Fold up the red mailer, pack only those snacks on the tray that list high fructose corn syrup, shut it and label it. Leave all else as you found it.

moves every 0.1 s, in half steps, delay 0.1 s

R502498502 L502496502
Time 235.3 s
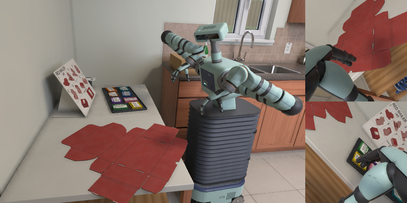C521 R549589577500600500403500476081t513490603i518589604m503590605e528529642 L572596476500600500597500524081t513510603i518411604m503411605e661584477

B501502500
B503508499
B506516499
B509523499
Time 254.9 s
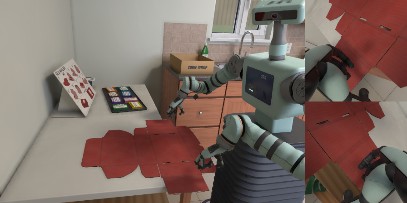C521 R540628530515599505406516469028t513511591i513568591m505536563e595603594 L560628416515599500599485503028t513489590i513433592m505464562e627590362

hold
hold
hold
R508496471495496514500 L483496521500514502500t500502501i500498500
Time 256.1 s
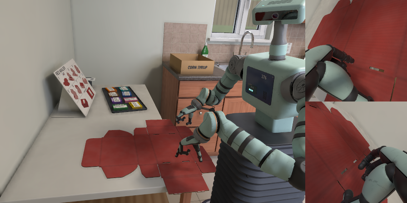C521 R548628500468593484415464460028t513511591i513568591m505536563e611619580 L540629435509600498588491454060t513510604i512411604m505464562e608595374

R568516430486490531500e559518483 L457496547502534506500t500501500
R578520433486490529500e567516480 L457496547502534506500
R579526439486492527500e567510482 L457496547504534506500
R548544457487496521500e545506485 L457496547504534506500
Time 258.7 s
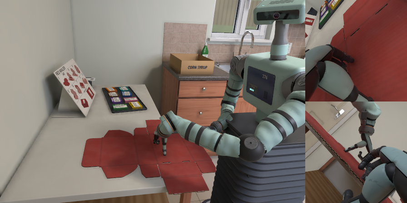C521 R562641479444576468434435462028t513511591i513568591m505536563e625624572 L515637461499600500542500409063t513512603i513410604m505464562e584594402

R441490479498498504500
R457482484e459504486 Lt500492502
R486472495500500498500t499500500e476500497 Li502503501
R496458498502500494500e482500497
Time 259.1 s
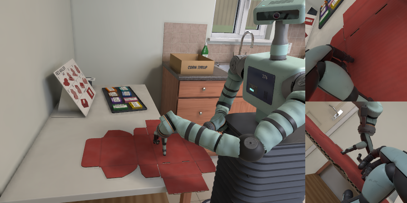C521 R553638476442575467436433462029t514511591i513568591m505536563e618625569 L515637461499600499542500409064t512513602i513409603m505464562e584594402

R494442496505500490500e477500491 Lt501491503
R482434495507500488500e463502480 Lt501490503i502505502
R465434492509500485500e446502467 Lt501489503
R447442491509500485500t498502499e433500458 Li502505502
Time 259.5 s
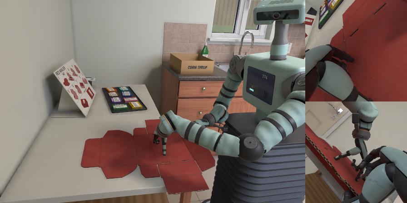C521 R552628476447579469432439460030t513510591i513568591m505536563e613625567 L515636461500600499542500409064t512513602i513409603m505464562e584594402

R431456488509500485500e427492458 Lt502488503i502506502
R423472488507500488500t498503498e428486464
R421490491505500490500 Lt502489503
R428508494506500492500t498503498 Li502508503
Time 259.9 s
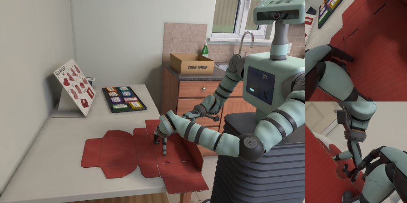C521 R536619473456586475425449457029t513510591i513568591m505536563e595622558 L515637461500600499542500409063t512512603i513409603m505464562e584594402

R442522497506500492500 Lt502491502
R462524498504500494500 Lt502492502i502509503
R482518499502500496500 Lt501493501i501509503
R508502504504498494500
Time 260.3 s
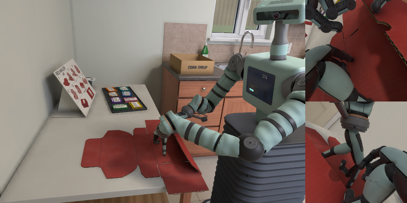C521 R526624472461589478423455455027t513513590i513568591m505536563e590620556 L515637461500600499542500409063t512512602i514409603m505464562e584594402

R535484510506496492500t499499499 Lt502493501i501510503
R559480519507494490500e517506511 Lt502494501
R576490532509490485500t500498500 Li501511503
R575510550511484483500t500498500
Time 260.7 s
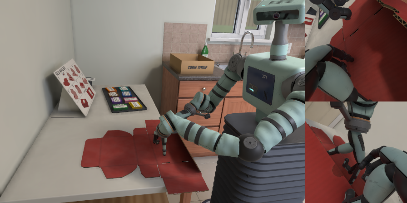C521 R533621475467592480421461452027t512513590i513568591m505536563e592621557 L515637461500600499541500409063t513512602i514409603m505464562e584594402

R560528567511480485500t501498500 Li501512503
R537536578511478485500 L504522498i501514503
R511534586511474485500t501499500 Li501515504
R493528591509472489500 Li501516504
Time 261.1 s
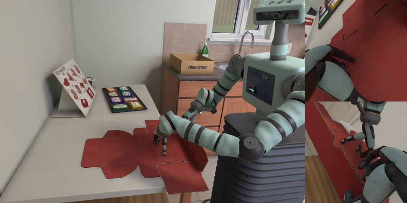C521 R547627491481597484427476436028t513511590i513568591m505536563e598616579 L515637461500600500541500409064t512513602i513409603m505464562e584594402

R483518595508472492500 Li501517504
R484508575506478494500
R490500535
hold
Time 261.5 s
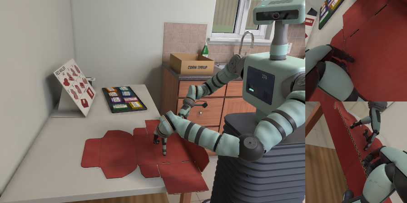C521 R544631508488598486438482423029t513511590i513568591m505536563e597602596 L514637461499600500541500409064t512513602i513410603m505464562e584595402

hold
hold
hold
hold
R502500500 Lt502492502
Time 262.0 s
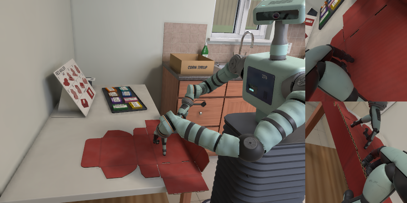C521 R544631508489598487438482423029t513511590i513568591m505536563e597602596 L514637461499600500541501409064t512513602i513410603m505464562e584594402

hold
hold
R500498498
hold
Li501516504
Li500516504
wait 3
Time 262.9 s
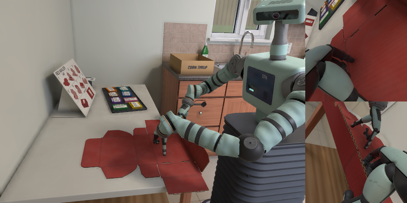C521 R544631508489598487438482423029t513511590i513568591m505536563e597602596 L515637461499600500541501409064t512514602i513411604m505464562e584595402

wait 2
R494496498
R467486490502494498500
R439476482504486496500
R432472470504484496500
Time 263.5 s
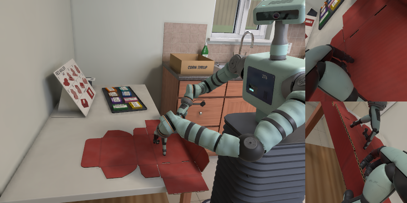C521 R539629507490599487441484421029t513511590i513568591m505536563e589599594 L515637461499600500541501409064t512513602i512411604m505464562e584595402

R437474458502484498500
R453480443502482500500 Li501515503
R470486430502482500500
R493494422500480500500
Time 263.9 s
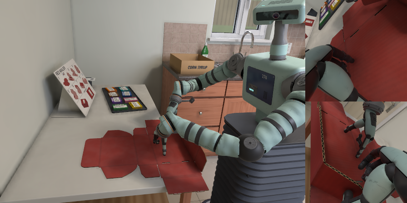C521 R527625496493599488452487413029t513510591i513568591m505536563e574596583 L515637461499600500541501409064t512513602i513411604m505464562e584595402

R513504421498478500500t500501500
R534514430498476500500t500501500
R551522441500474500500
R560528458498476502500
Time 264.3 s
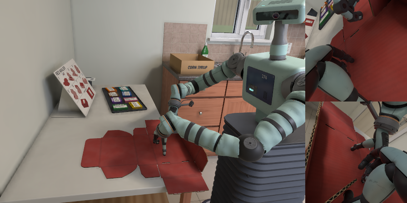C521 R532627480496599487468486406028t512511591i513568591m505536563e569599573 L515637461499600500541501409064t512513602i513411603m505464562e584595402

R559528475496478502500
R543520489496482500500e518520499
R518508499498488498500
R477482511498496498500
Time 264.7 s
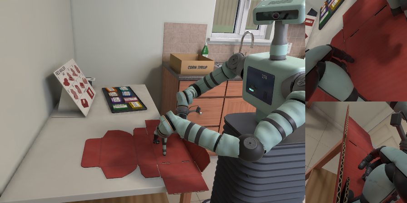C521 R543632476497599485483484403028t512512590i513568591m505536563e572603572 L515637461499600500541501409064t512513602i513411603m505464562e584595402

R441458527496500500500
R437454552496500500500t501499500 Li502516504
R444468567496500500500
R431488556494500500500
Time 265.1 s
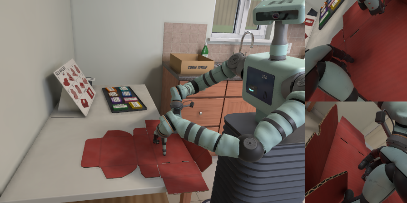C521 R532625484497598482484482403028t513511591i513568591m505536563e569594579 L514637461499600500541501409064t513513602i513411603m505464562e584595401

R410506537492500500500e493500490
R399516528490500503500
R402520530488500503500
R404522536488502503500
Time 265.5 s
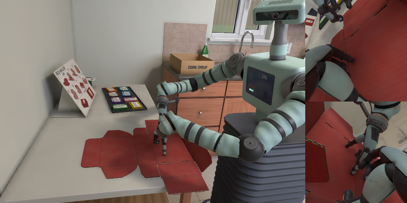C521 R513626493497597475485475404029t513511591i513568591m505536563e567595575 L514637461499600500541501409064t513513602i513411604m505464562e584595401

R406524541488502505500
R408526543488500505500 Li501515503
R416526541488500503500
R449516523492502502500
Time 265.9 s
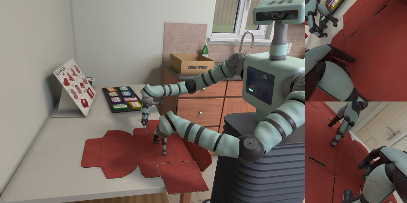C521 R492631502495593465485465408029t513511591i513568591m505536563e560593564 L514637461499600500541501409064t513513602i513411603m505464562e584595401

R484506507
hold
Li500516504
hold
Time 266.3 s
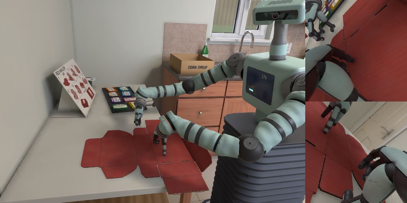C521 R488633504494593463485462409029t513511591i513568591m505536563e560593563 L514637461499600500541501409064t512513602i513411603m505464562e584595401

Lt502493501
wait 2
R500498498
Lt502493502
Lt502492502
hold
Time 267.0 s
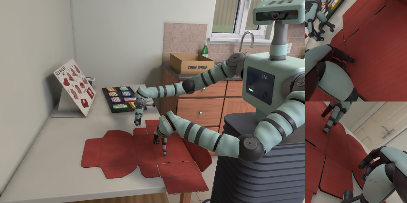C521 R488633504494593463485462409029t513511591i513568591m505536563e560593563 L515637461499600500541501409064t512513601i513411604m505464562e584595401

hold
Li501515503
hold
Lt502491502
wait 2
R500518496 Lt503490503
R502534494
R502524492
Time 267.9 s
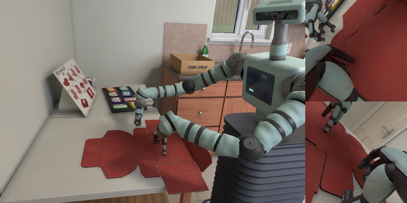C521 R488635503494593463485462409029t513511591i513568591m505536563e560593562 L515637461499600500541501409064t512513602i513411603m505464562e584595401

R501510488
R503508482t500499500 Li502515504
R503508476
hold
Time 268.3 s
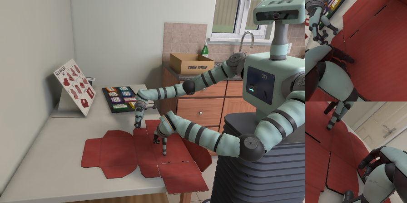C521 R488636502493593464485463408029t512511590i513568591m505536563e560594560 L515637461499600501541501409063t512513602i512411604m505464562e584595402

R501508490
R502498498486500501500 Lt503491502
R502482502472500504500t502500500
R502464502464500506500
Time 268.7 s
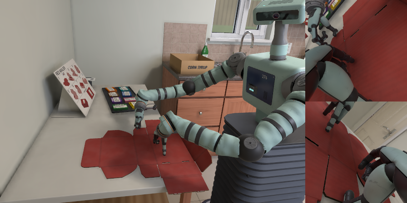C521 R488635500493590458485457411029t512511590i513568591m505536563e561596560 L514637461499600500541501409063t513513602i513411604m505464562e584595401

R504454496464500506500 Lt502492501
R505452488468500506500 Lt502493501
R505452480474500504500t499500500
R506456470486500501500
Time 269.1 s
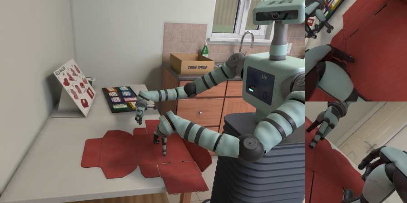C521 R489625498489577437487436424028t514511590i513568591m505536563e564599560 L514637461499600500541500409063t513513602i513411604m505464562e584595401

R506464464
R506472466 Lt502493501
R504480474
R500484502498500500500
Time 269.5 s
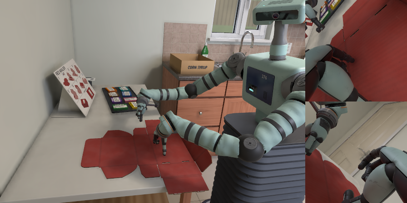C521 R490618491489575435487434426028t513511590i513568591m505536563e564599560 L514637461499600500541500409063t513513602i513411604m505464562e584595401

R494490530
R492510541
R492530539 Lt502492502
R492540539
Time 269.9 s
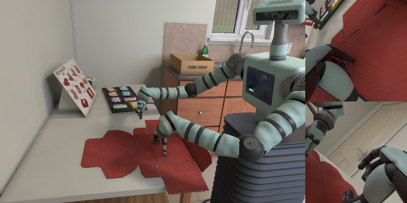C521 R489619497489574434488433427028t513511590i513568591m505536563e564599561 L514637461499600500541500409063t513513601i513411604m505464562e584595401

R494542534
R495552520 Lt502491502
R496560508 Li501515503
R500538500
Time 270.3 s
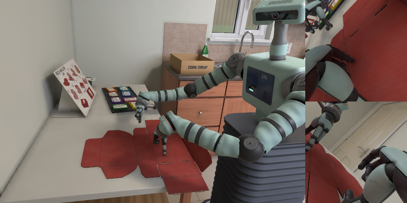C521 R488630503489574434488433427028t513511590i513568591m505536563e562598557 L514637461499600500541501409063t513513602i513411604m505464562e584595401

R500512498
Lt502490502
hold
R500502498
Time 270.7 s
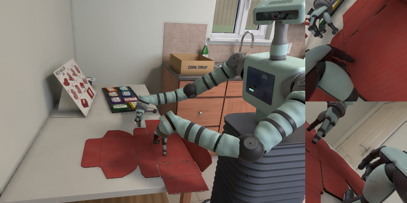C521 R488633503489575434488433426028t513512590i513568591m505536563e562598557 L515637461499600500541500409063t512513602i513411603m505464562e584595402

Rt501498500 Lt502490503
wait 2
R504500474 Lt502489503
R509494449500500500500
R511470443506500500500e506506504
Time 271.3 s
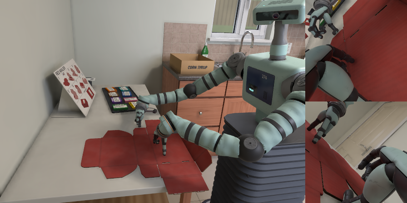C521 R489632499489575435488434426029t513511591i513568591m505536563e563600556 L515637461499600501541501409063t512513602i513411604m505464562e584595401

R509450445512500497500e501494516
R511450439520500497500
R512468431528500494500t500501500
R512490427532500494500 Lt502490502
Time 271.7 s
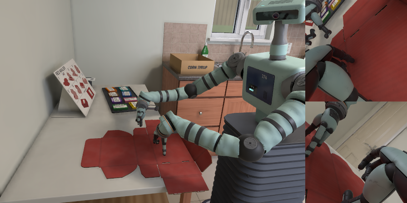C521 R491624487491583445486444418029t514510591i513568591m505536563e561597558 L515637461499600500541501409063t513513602i513411604m505464562e584595401

R512508427532500494500
R510526433532500494500 Lt502491502
R509540443532500494500
R506546460532500494500
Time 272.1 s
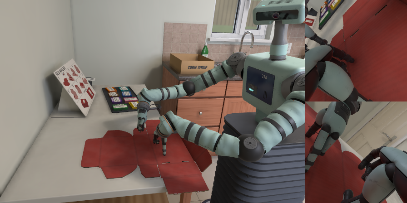C521 R493628472495594467484467407028t513511591i513568591m505536563e556591548 L515637461499600500541500409063t513513602i513411603m505464562e584594402

R502544474528500496500 Lt502492501
R501528488518500499500
R502504500506500500500 Lt501493501
R497472516496500500500 Lt501492502
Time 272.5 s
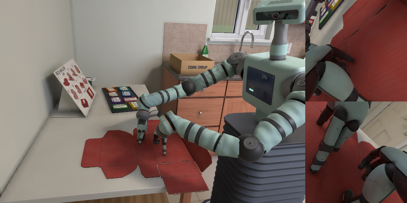C521 R494636468497599483484483403028t513511591i513568591m505536563e554589542 L514637461499600500541500409063t513513602i513410603m505464562e584594402

R494446534492500500500 Li500516504
R491442555492500500500 Lt501492502
R488454567492500500500
R486480569494500500500 Li501515503
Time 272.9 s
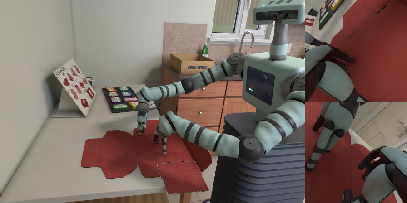C521 R493626477496598478484478404028t513511591i513568591m505536563e554588553 L515637461499600500541501409063t512513602i513411604m505464562e584595401

R489494561496498500500
R506468534496496500500e502490536
R524436501494492500500e498480534
R546446471506490498500
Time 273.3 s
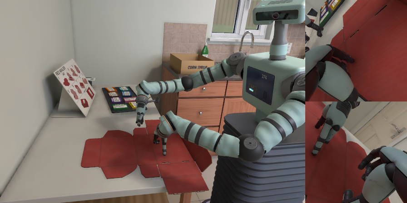C521 R493620487496597474486474404028t513511591i513568591m505536563e555586562 L515637461499600501541501409063t513513602i513411604m505464562e584595401

R560472456520492497500
R540490468516494497500
R513496487
hold
